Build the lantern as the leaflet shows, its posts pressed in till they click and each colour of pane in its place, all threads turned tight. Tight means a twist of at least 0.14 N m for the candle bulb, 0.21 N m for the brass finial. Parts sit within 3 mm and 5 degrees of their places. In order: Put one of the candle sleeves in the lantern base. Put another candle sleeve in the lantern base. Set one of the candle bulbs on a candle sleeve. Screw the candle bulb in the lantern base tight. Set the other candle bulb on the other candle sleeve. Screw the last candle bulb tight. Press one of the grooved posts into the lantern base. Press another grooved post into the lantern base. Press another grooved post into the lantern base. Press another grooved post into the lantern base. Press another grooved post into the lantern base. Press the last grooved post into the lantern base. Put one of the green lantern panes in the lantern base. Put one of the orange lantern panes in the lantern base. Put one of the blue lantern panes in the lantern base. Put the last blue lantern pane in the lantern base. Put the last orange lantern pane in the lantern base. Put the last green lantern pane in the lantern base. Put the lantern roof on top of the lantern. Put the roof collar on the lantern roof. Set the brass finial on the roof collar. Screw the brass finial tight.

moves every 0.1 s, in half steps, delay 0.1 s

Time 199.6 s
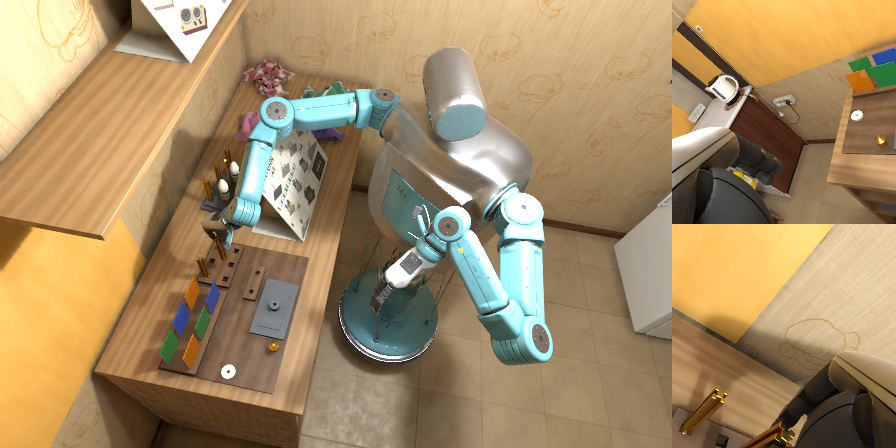C555 R431769426499600499414499552003t515535624i516560625m506544565e473698479 L549721364500600500577500564096t515512623i521394624m504394625e609705329

R502492592502540500500
R502496598502540500500e494492558
R500498600502540500500e496494558
R500498602502540500500e500496566
R502498604502540498500e502500566
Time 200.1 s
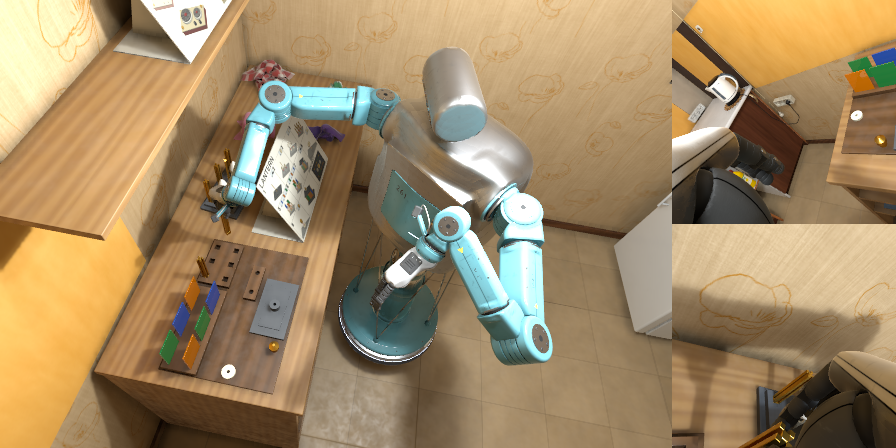C555 R431767451499600500438499579003t515535624i516560625m506544563e471696494 L549721364500600500577500564096t515512623i521394624m504394625e609705329

R502496604500540498500e504500564
R500498602500540500500e508498564
R500498602502540500500
R502500600502540500500
R502500598502540500500
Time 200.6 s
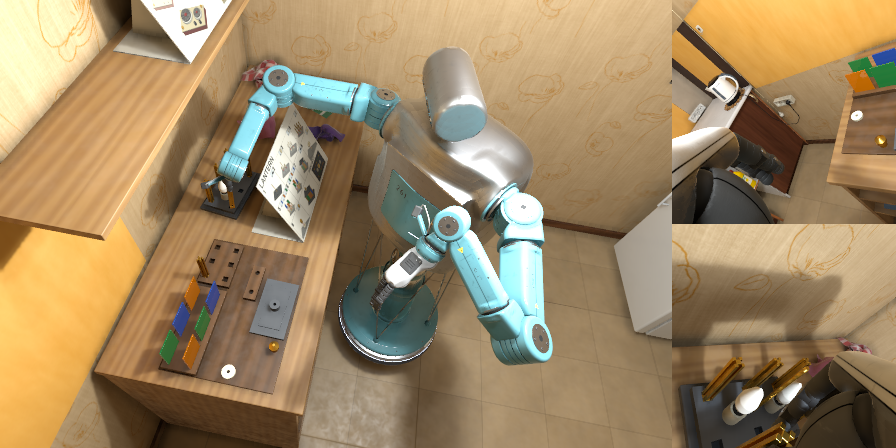C555 R431767478499600501470499595003t515535624i516560625m506544563e473696511 L549721364500600500577500564096t515512623i521394624m504394625e609705329

R500504592502540500500
R500510582502540498500
R500518570500540498500
R500524560500540500500
R500532548502538500500
